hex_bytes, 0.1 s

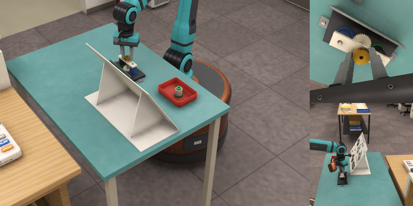R -133 1129 1680, 0 100 0, -98 0 20, 28. Base. Camera 2012, 0 64 77, 100 1 0

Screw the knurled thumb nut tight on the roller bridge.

8008008008008008009B8800800800
